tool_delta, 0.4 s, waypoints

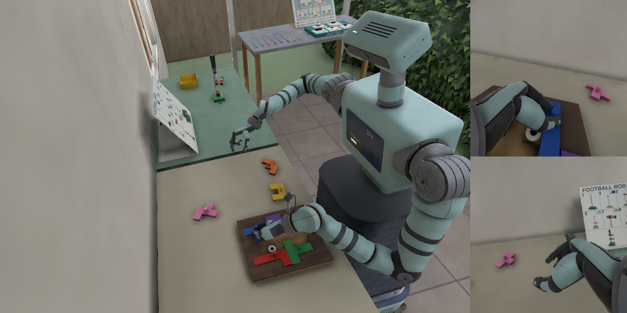R -56 717 903, -16 64 -75, -98 0 21, 20, tips 13 17 105, 13 62 105, 5 36 63. L -6 805 573, -52 61 60, 74 -4 68, 6, tips 12 -24 105, 13 -49 106, 5 -37 54. Base. Camera 848, -6 64 77, 100 10 0

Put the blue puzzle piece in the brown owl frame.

R500500500500500500499t500500500i500500500m500500500 L551491502502501500513t500509500i499488500m500501504 B500500500
